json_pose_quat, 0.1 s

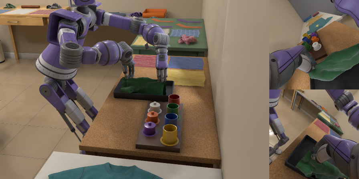R 363 -153 915, 0 0 -100, 1 100 0, 0, tips 16 46 122, 21 57 125, 4 54 124, -13 51 122. L 545 -155 914, 0 0 -100, -17 99 0, 0, tips 12 -51 120, 19 -55 125, 3 -55 125, -12 -49 122. Base. Camera 669 -1558 1541, -17 88 -44, 98 17 -2
{"right": {"position": [0.363, -0.153, 0.915], "rotation": [0.001, 0.007, 1.000, 0.001], "gripper": 0.000, "thumb": [0.016, 0.046, 0.122], "index": [0.021, 0.057, 0.125], "middle": [0.004, 0.054, 0.124], "ring": [-0.013, 0.051, 0.122]}, "left": {"position": [0.545, -0.155, 0.914], "rotation": [0.001, -0.083, 0.997, 0.001], "gripper": 0.000, "thumb": [0.012, -0.051, 0.120], "index": [0.019, -0.055, 0.125], "middle": [0.003, -0.055, 0.125], "ring": [-0.012, -0.049, 0.122]}, "base": [0.000, 0.000, 0.000]}

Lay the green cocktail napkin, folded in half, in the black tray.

{"right": {"position": [0.363, -0.141, 0.905], "rotation": [0.001, 0.008, 1.000, 0.000], "thumb": [0.018, 0.067, 0.111], "index": [0.020, 0.039, 0.118], "middle": [0.005, 0.049, 0.121], "ring": [-0.012, 0.051, 0.122]}, "left": {"position": [0.545, -0.141, 0.904], "thumb": [0.018, -0.069, 0.110], "index": [0.019, -0.037, 0.117], "middle": [0.004, -0.046, 0.121]}}
